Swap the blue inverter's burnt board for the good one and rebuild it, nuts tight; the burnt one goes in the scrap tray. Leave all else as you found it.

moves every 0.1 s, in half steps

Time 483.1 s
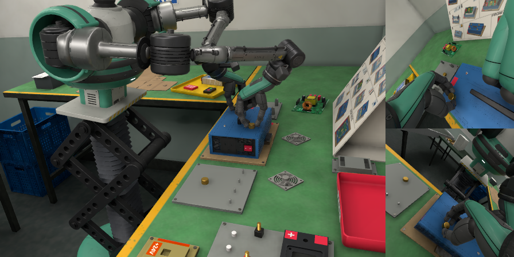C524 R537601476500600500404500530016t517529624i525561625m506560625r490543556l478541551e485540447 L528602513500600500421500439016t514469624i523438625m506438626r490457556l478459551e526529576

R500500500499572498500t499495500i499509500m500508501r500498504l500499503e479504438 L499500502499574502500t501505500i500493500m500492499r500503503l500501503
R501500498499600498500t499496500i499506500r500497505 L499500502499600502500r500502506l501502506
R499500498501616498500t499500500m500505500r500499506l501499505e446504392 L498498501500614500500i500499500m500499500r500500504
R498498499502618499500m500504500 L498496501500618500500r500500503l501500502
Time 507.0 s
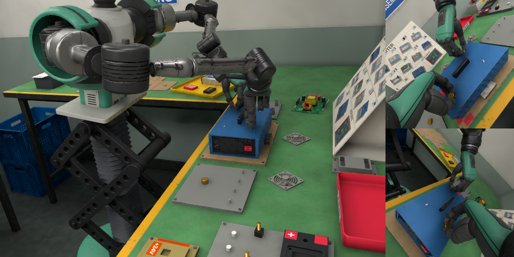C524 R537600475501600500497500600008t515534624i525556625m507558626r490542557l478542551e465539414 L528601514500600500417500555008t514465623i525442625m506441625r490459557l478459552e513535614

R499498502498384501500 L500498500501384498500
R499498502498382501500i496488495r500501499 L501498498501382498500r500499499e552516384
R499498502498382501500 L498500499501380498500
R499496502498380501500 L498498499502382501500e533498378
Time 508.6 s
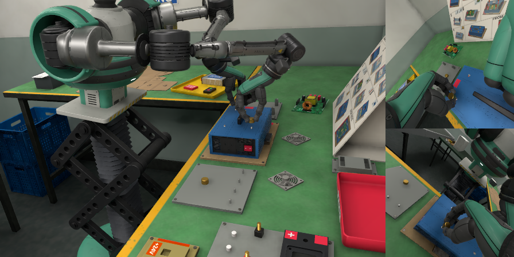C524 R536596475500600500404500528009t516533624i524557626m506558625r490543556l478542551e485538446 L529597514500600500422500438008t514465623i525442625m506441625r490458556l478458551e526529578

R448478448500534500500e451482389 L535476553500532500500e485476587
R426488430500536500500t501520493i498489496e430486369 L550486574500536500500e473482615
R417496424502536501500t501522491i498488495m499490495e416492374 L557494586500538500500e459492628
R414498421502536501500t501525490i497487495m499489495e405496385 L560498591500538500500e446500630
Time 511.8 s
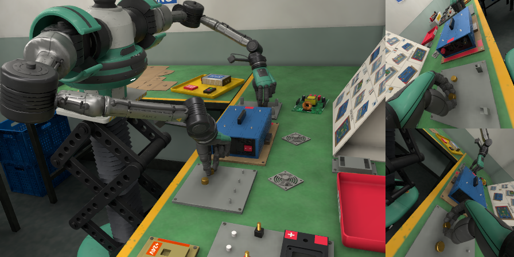C524 R504618443500600500536500593011t515533625i524558626m506559626r490543556l478542551e423542395 L558618556500600500484500599011t515468624i524442625m506441625r490457556l478458551e498537630

Rt500499500i500501500 Lt500501500i501499500m500499500
Rt500498500i500502500m500502500 Lt500501500i500498500m500498500
Rt500498500i500502500m500502500 Lt500502500i500497500m500498500
Rt500494500i500508500m500507500r500499502l500499501 Lt500506500i500492500m500493500r500501502l500500501
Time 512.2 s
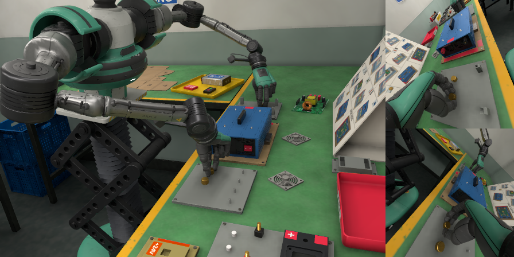C524 R504618443500600500536500593016t515530625i524561626m506561626r490542556l478542551e423542395 L558618556500600500484500599016t515470624i525439625m507438625r490457556l478458551e498537630

Rt500492500i500512499m500512499r500499504l500498504 Lt500507500i499490500m500490500r500502503
Rt500494500i499512499m500512499l500499503 Lt500504500m500493500r501503504l501502505
Ri499509499m500509499r500499506l501499505 Li499497500r500501506l501501503
Ri499504499 Ll501502504
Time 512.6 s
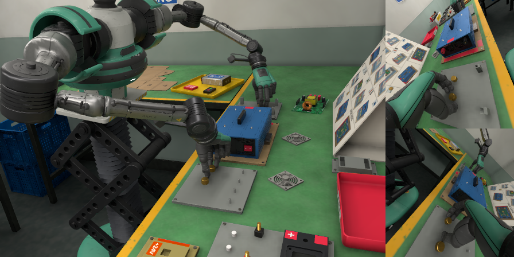C524 R504618443500600500536500593036t515523625i524575625m506574625r490541562l478540556e423542395 L558618556500600500484500599030t515476624i524431625m507430625r490460562l478460555e498537630

Rr500499505l500500503 Lr500500504l501502503
Ri499499500m500499500r500500502l500500502
Ri500497500r500500502 Lr500500502l500500502
Rt500501500m501497501
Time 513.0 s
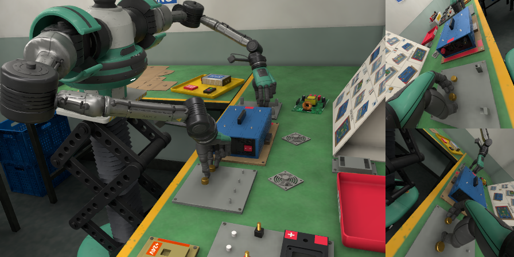C524 R504618443500600500536500593036t515523625i523574625m506574625r490540566l478540558e423542395 L558618556500600500484500599030t515476624i524431625m507430625r490460566l479462559e498537630

Ri500496501l500500501
Rm501497501
Ri500497501m500498500
R500496500m500498500 L500496500
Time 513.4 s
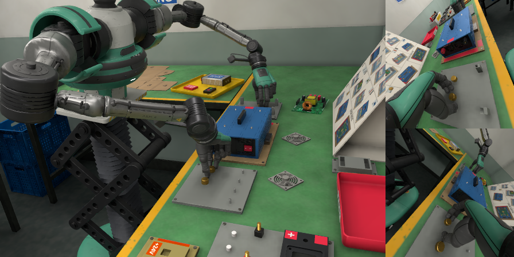C524 R504618443500600500536500593032t515524625i524570626m507570625r490540566l478540559e423542395 L558618556500600500484500599030t515476624i524431625m507430625r490460566l479461559e498537630

R498484499i500498500l501499500 L500482500
R498466499e494484498 L500462500
R500440500i499499499e490476497 L500434500
R500420500 L498412499
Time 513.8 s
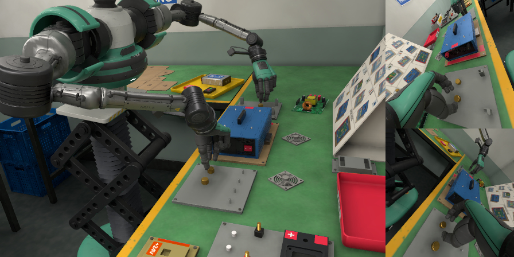C524 R504609443500600500535500593030t515524625i523569625m507570625r490540566l479539559e422539395 L558608556501600500484500599030t515476624i524431625m507430625r490460566l479461559e496535631

R499412502i500501500 L496400491499496502500
R499418502500504500500 L490404476499490502500
R502442507500516500500 L479436449500478500500
R503466511500528500500 L467470423500468500500
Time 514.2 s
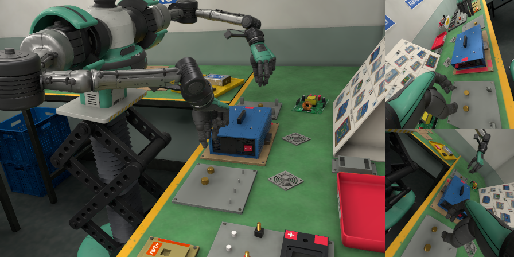C524 R504595444501600499542500591031t515524625i523570625m507570625r490540566l479539559e419536394 L555593549500600501474500597030t515476624i524431625m507430625r490460566l479461559e493533633

R503484513500536500500 L461492407500462500500
R503492513500536500500 L460498404498462499500
R503498513502532501500 L460500404498462499500
R503500511500526500500 L460500404498460499500e549484457
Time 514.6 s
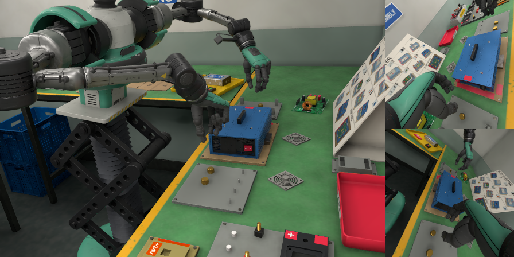C524 R505594447500600500562500579031t515524625i523570625m507570625r490540566l479539559e415535394 L547592530500600500450500587030t515476624i524431625m507430625r490460566l479461559e499532629

R500500506500514500500 L460500404498460499500e559478442
Re498494499 L461500407498460499500
L461502407500460500500
L462494405498460499500
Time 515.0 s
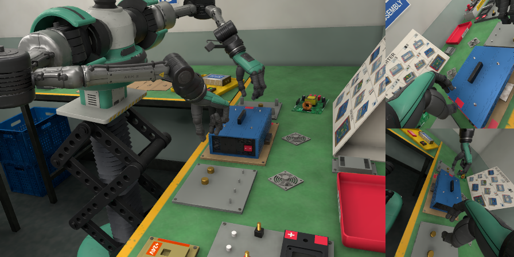C524 R505593447500600500565500576031t515524625i523570625m507570625r490540566l479539559e414534394 L539593512500600501429500570030t515476624i524431625m507430625r490460566l479461559e511528615

L459500406498460499500
R500500500 L461500408498460499500
L467502416500462500500
L473508432500466500500
